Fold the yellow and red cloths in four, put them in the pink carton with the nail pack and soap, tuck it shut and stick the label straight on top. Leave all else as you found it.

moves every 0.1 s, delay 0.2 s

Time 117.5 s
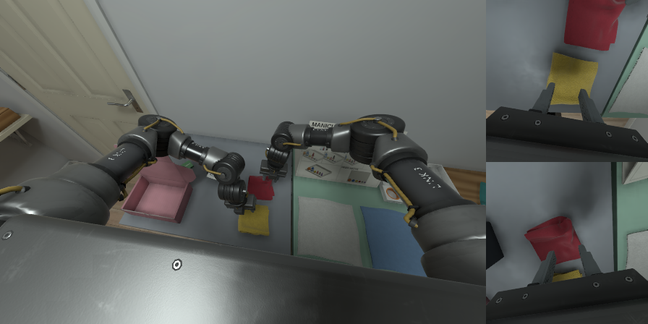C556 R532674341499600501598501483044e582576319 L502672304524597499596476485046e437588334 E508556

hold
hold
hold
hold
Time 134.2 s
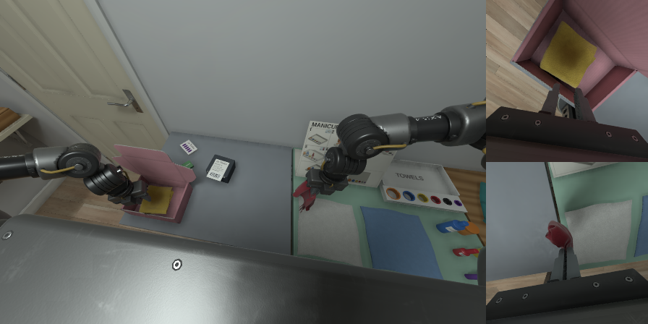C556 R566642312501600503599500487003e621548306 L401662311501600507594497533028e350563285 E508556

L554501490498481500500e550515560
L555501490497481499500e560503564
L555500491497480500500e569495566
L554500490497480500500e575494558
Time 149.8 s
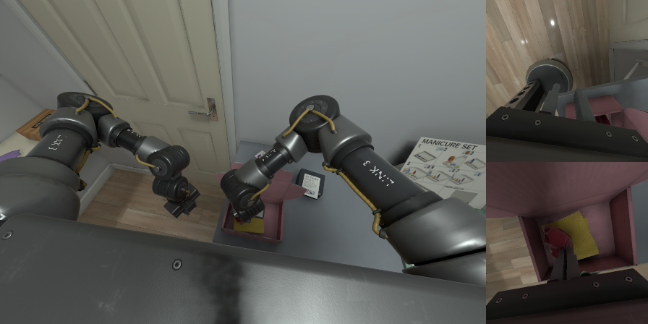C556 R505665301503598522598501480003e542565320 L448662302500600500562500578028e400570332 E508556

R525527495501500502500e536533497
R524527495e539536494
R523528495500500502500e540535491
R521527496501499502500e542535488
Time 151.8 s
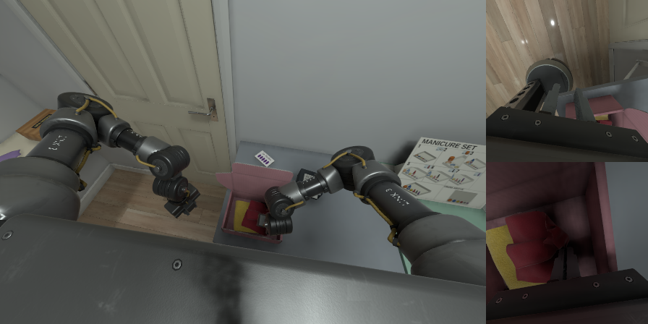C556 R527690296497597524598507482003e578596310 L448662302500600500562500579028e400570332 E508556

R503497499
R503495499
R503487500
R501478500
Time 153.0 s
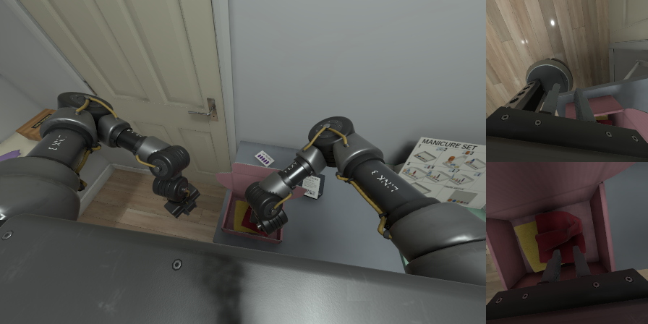C556 R520672296502597523598502481024e558578319 L448662302500600500562500579028e400570332 E508556

R500500500
hold
hold
R492513497498500502500
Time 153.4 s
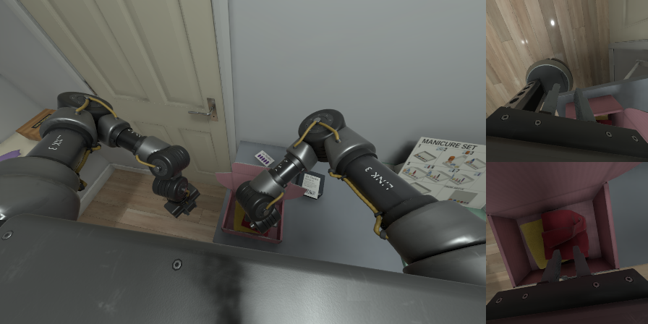C556 R517670296504597523598501480024e550574319 L448662302500600500562500579028e400570332 E508556

R484525494497500504500
R481532493496500505500
R484530495497500505500e518536489
R491527499498500504500e521533489
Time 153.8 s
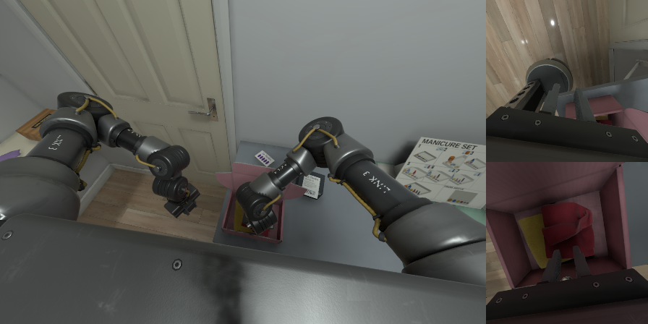C556 R514675295502598520598502480024e551578318 L448662302500600500562500579028e400570332 E508556

R497522504
R501512510501500501500
R502505513503500500500
R503501515505500499500
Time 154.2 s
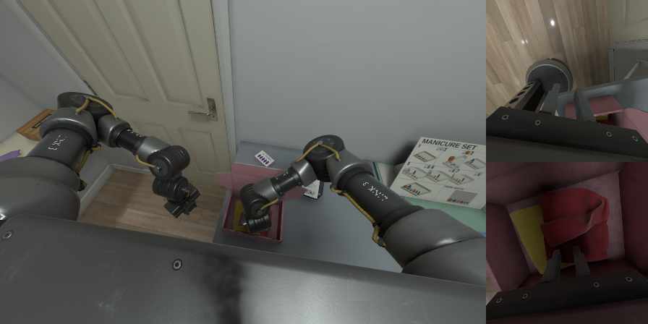C556 R510686294497598517598506480024e557590314 L448662302500600500562500578028e400570332 E508556

R503500516507500499500e502503499
R504499517508501499500e504508496
R504499516508501498500e502509496
R502499511506501499500e498503498
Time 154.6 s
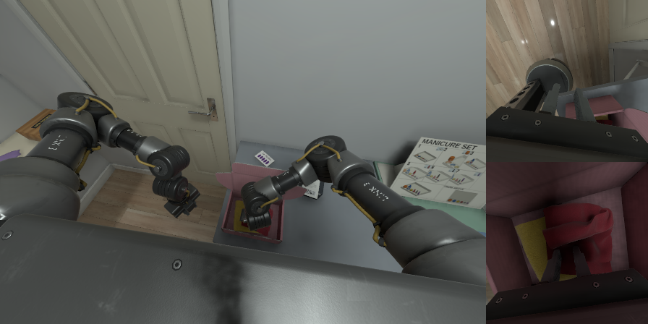C556 R511687301498597525598507480024e558590314 L448662302500600500562500579028e400570332 E508556

hold
hold
hold
hold
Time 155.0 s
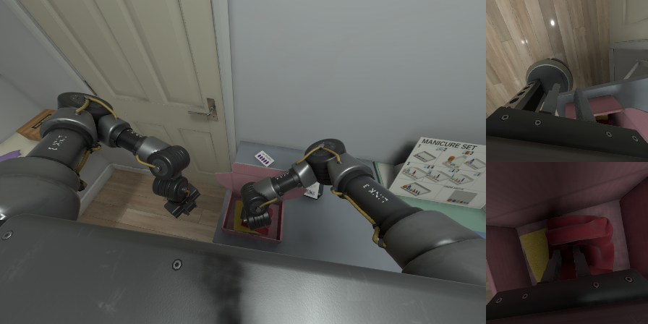C556 R512687304500595531598507480024e558592313 L448662302500600500562500578028e400570332 E508556

hold
R501496502502499499500
R502493506504499499500
R503493510507500499500
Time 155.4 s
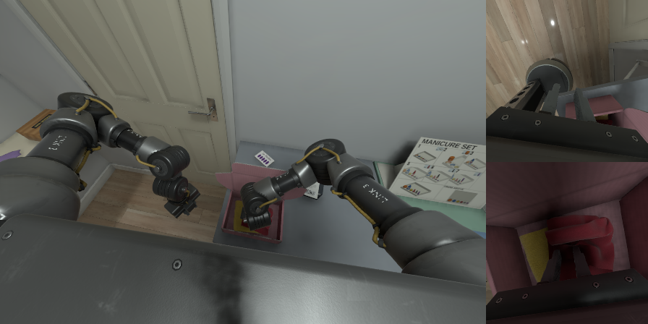C556 R512687304500595531598507480024e558592313 L448662302500600500562500579028e400570332 E508556

R504496514508501498500
R503498515509501498500
R503498516508501498500
R503498515508500498500
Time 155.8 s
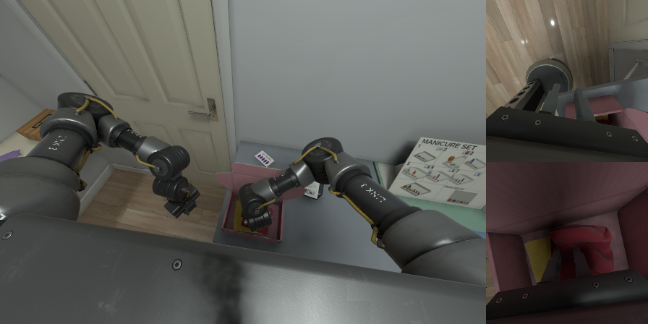C556 R513685308501592538598507480024e556591313 L448662302500600500562500579028e400570332 E508556

R503497515508500498500
R502499510
hold
hold
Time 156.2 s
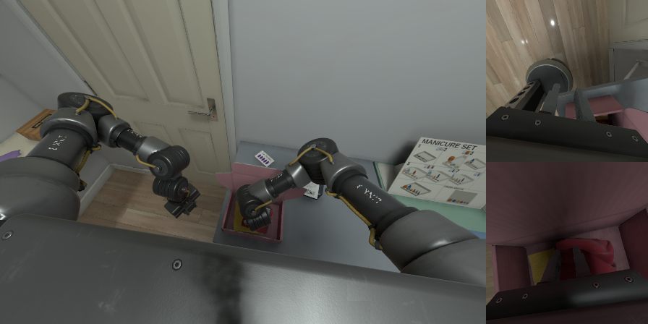C556 R514684315504587549598506481024e553592313 L448662302500600500562500579028e400570332 E508556

hold
R500490495498500501500
R500480489494500502500e498481508
R502475479489500502500e494467513
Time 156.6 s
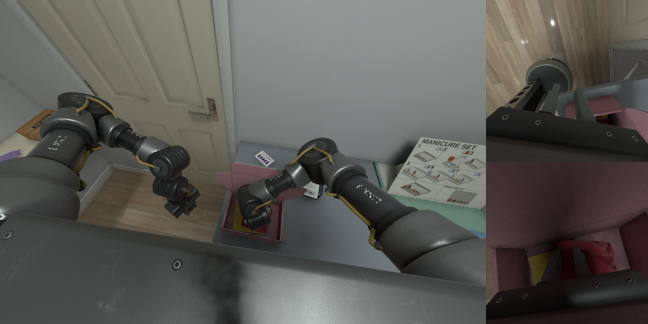C556 R514684315504587550598506481024e553591313 L448662302500600500562500579028e400570332 E508556

R505476469485500500500e491461514
R507476461482500499500e497465512
R508477459481499498500e499467510
R506486472487499498500e498476507
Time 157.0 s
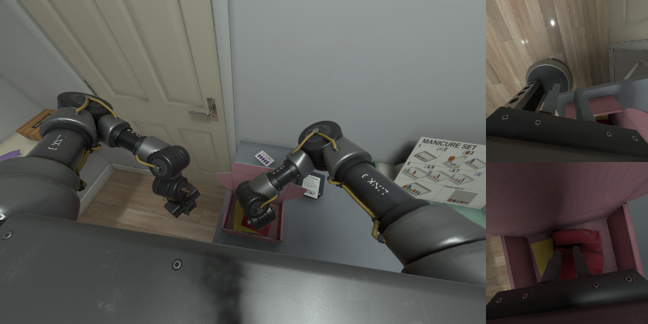C556 R515674306503593536598505480024e552581317 L448662302500600500562500579028e400570332 E508556

R503494488493500499500
hold
hold
R500500500500500500500
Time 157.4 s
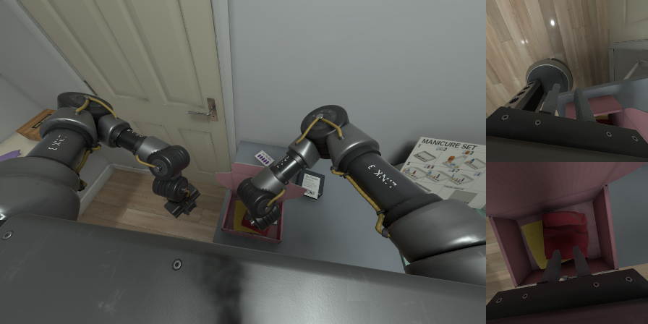C556 R517669297504598521598500480024e551571320 L448662302500600500562500579028e400570332 E508556

R496506505503500500503
R490517514507500500500
R485525521510500500500
R484527523511500500500e490529489
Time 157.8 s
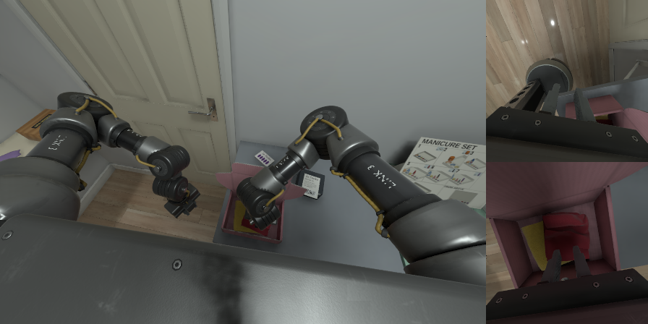C556 R516671298504597523598501480027e550572320 L448662302500600500562500579028e400570332 E508556

R488525520510500500500e496530489
R495521514507500500500e500524491
R499518510505500500500e503519493
R500517508504500500500e507521492
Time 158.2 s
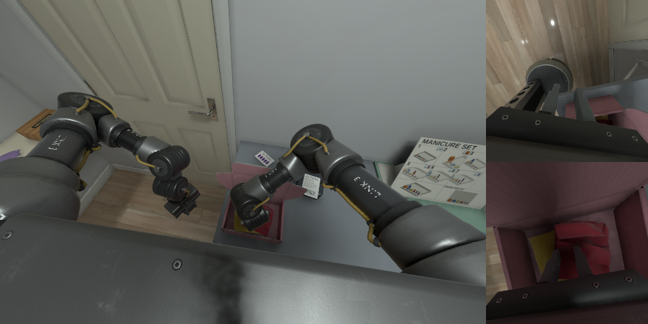C556 R511681306504593536598503480027e547582316 L448662302500600500562500578028e400570332 E508556

R501513505503500500500e508519493
R501507502e505510496
R500502501501500500500e502504498
R500500500
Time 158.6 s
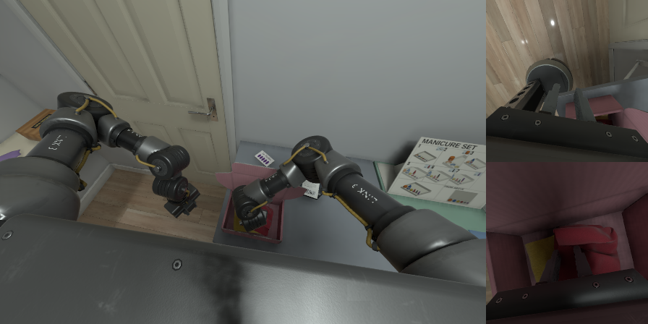C556 R511687309505592540598504480027e549590313 L448662302500600500562500579028e400570332 E508556

R500500499500500500492
hold
hold
hold
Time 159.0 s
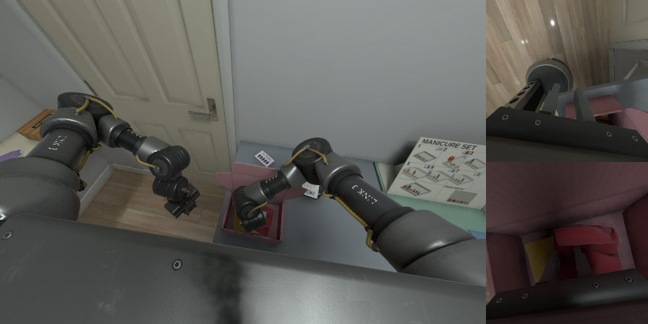C556 R511688309505591541598503480027e549591313 L448662302500600500562500578028e400570332 E508556

hold
hold
R500500500500500500492
hold
hold
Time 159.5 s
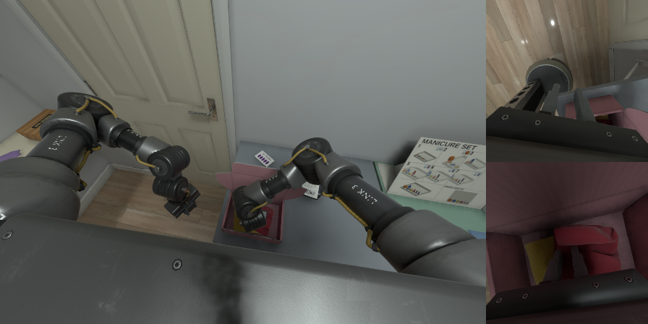C556 R511688309505591540598504480012e549591313 L448662302500600500562500579028e400570332 E508556

hold
R500500500500500500495
R500500500500500500495
hold
hold
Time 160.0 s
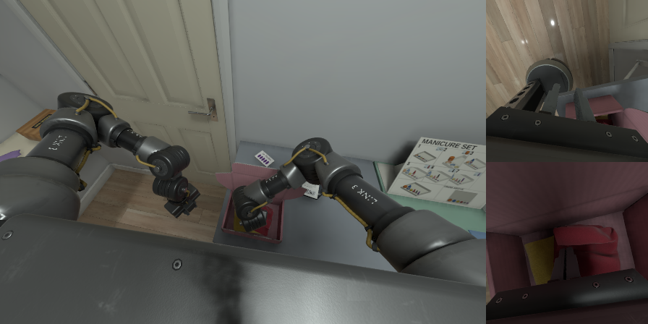C556 R511688309505591540598503480001e549591313 L448662302500600500562500579028e400570332 E508556

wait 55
R500500500500500500520
hold
hold
hold
hold
hold
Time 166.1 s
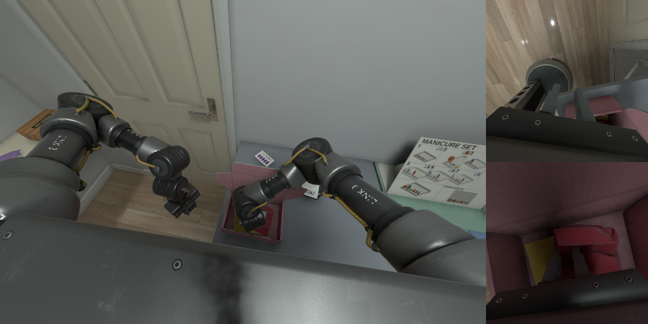C556 R511688309505591540598503480021e549591313 L448662302500600500562500579028e400570332 E508556

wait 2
R500501500500500500490
R500501500500500500490
R501501500500500500490
R501500500500500500494
R500500500500500500494
hold
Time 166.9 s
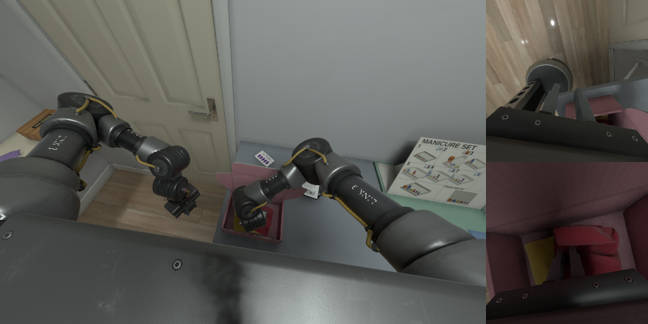C556 R511688309505591540598503480011e549591313 L448662302500600500562500579028e400570332 E508556

hold
hold
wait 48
R501499500500500501525
R501497500
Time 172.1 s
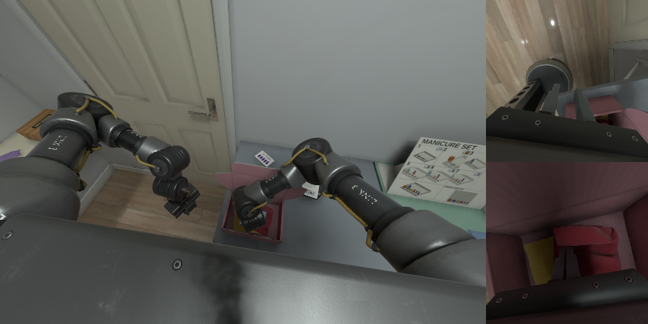C556 R511688309505591540598503480001e549591313 L448662302500600500562500579028e400570332 E508556

R501496500501500501500
R500497499501500501500
R499499496498500502500
R497502493496500502500
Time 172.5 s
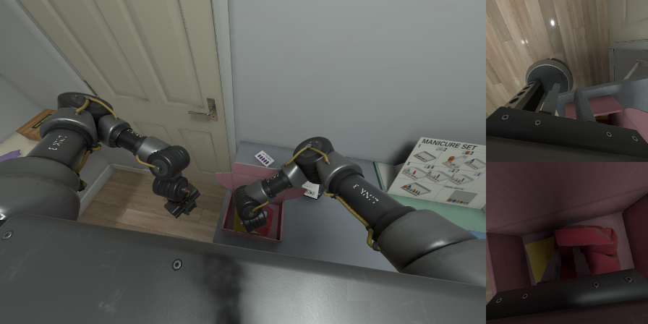C556 R511687309504591541598505480026e550591313 L448662302500600500562500579028e400570332 E508556

R496502489493500501500
R496502486492500501500
R495501485491500502500
R495501484491499502500
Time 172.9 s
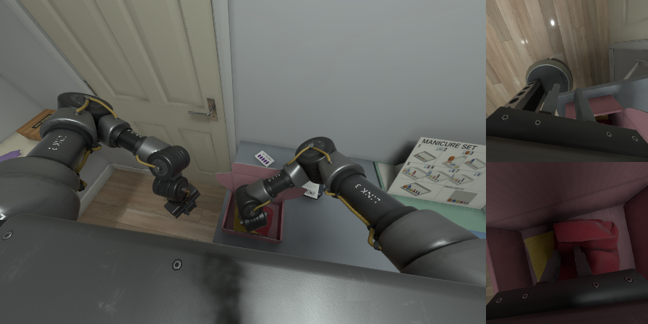C556 R510687306502594535598505480026e551591313 L448662302500600500562500579028e400570332 E508556

R495500484491499502500
R495500485492499502500
R497500491494500501500
R499500496
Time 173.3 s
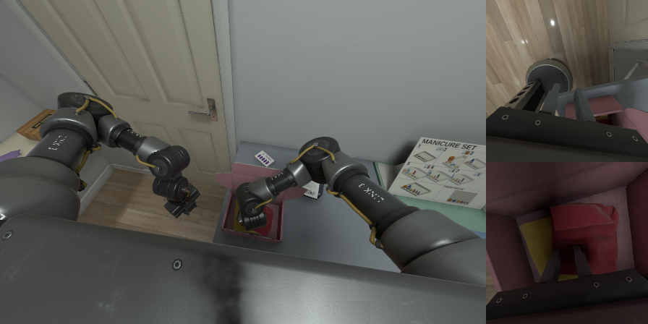C556 R508688300499597523598505480026e554591313 L448662302500600500562500579028e400570332 E508556

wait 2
R500500500
R499500498
R498500494
R498500491499500501500
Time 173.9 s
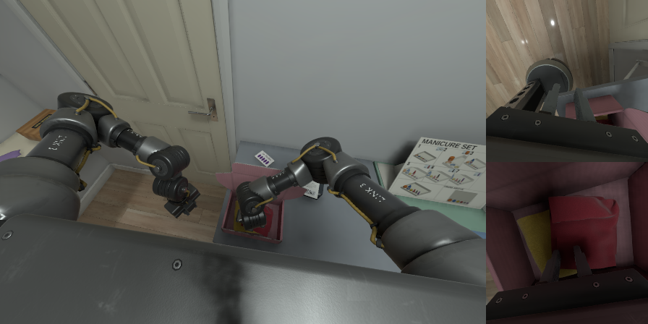C556 R507688298499598520598505480026e555591313 L448662302500600500562500579028e400570332 E508556

R497500489
R498500492499500500500
hold
R500500499
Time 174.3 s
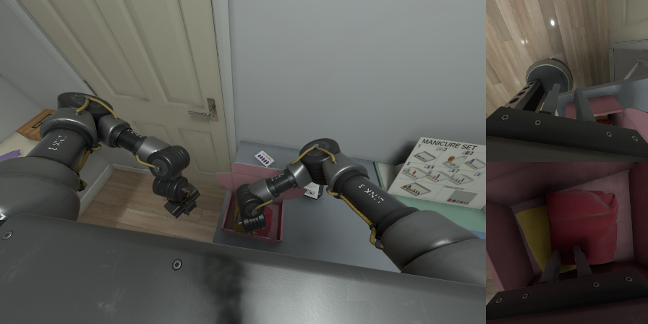C556 R507688296498598519598506480026e554592313 L448662302500600500562500579028e400570332 E508556

hold
hold
R500478498e495485507
R499455496500500500540e488466514
R499441496500499500540e479446518
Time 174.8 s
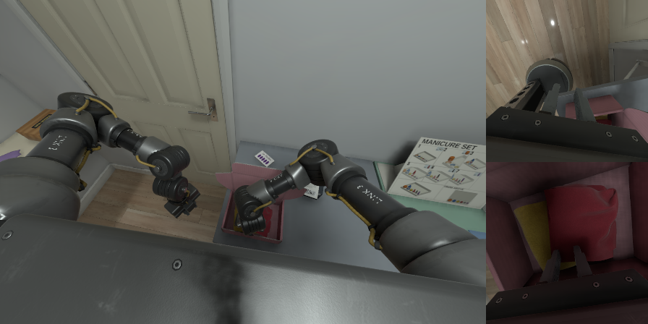C556 R506688294498598518598505480026e553592312 L448662302500600500562500579028e400570332 E508556

R499442497501498500540e473435516
R501442499502495499540e475431513
R503440501502493499540e481431507
R504442503502492499534e485429503 Le499500500
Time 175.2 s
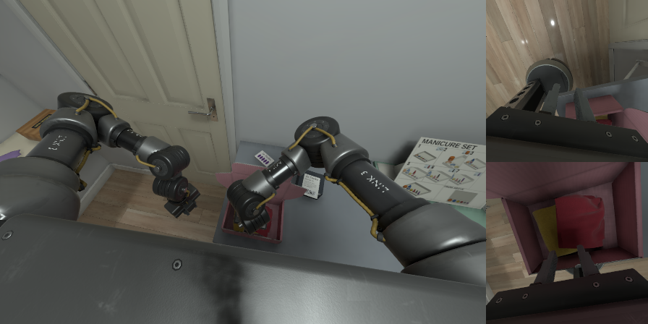C556 R506668293497598519598506481046e546574318 L448662302500600500562500579028e400570332 E508556

R504441504503492499500e490429499
R503442503503492499500e495433495
R503441503503492499500e498428489
R503442505503492499500e507428487
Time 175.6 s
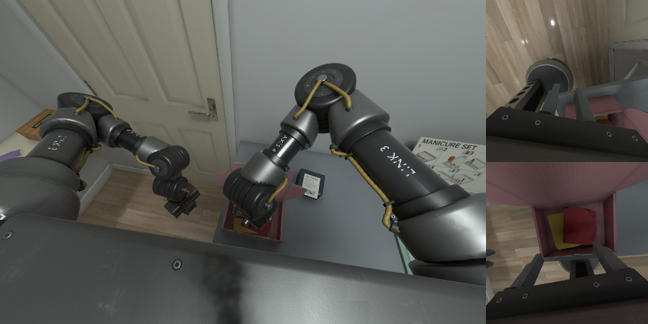C556 R507644294496597522599506491094e540546320 L448662302500600500562500579028e400570332 E508556

R503444507503492499500
R505451512502492499500
R507459520502492499500
R510469530503492500500
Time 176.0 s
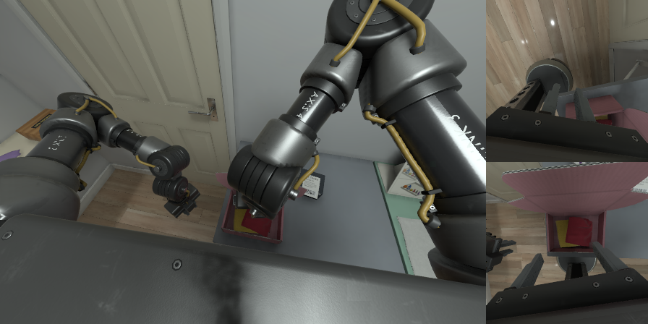C556 R508621296494596526600505503094e542519316 L448662302500600500562500579028e400570332 E508556

R511477539503492500500
R512487546503492500500
R513494552503492500500
R515500554504492500500e546514504
